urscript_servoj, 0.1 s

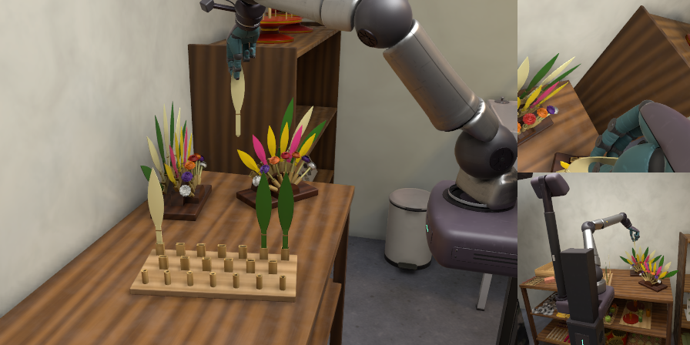R joints -26 43 -71 62 25 67 28, 644 -157 400, 0 3 -100, 54 -84 -2, 0, tips 17 41 124, 22 53 123, 5 53 121, -10 40 67, -22 39 60. Torso joints 684. Base. Camera 213 1055 619, 28 -89 -35, -96 -29 -1
servoj([-0.4568, 0.7473, -1.2461, 1.0788, 0.4406, 1.1608, 0.4929])
rq_move(255)
set_thumb([0.017, 0.041, 0.124])
set_index([0.022, 0.053, 0.123])
set_middle([0.005, 0.053, 0.121])
set_ring([-0.010, 0.040, 0.067])
set_little([-0.022, 0.039, 0.060])
set_torso([0.684])
set_base([0.000, 0.000, 0.0000])

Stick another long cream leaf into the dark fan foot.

servoj([-0.2610, 0.6617, -1.1238, 1.0703, 0.4994, 1.0965, 0.2050])
set_thumb([0.018, 0.058, 0.118])
set_index([0.021, 0.044, 0.118])
set_middle([0.005, 0.044, 0.115])
set_little([-0.021, 0.039, 0.060])
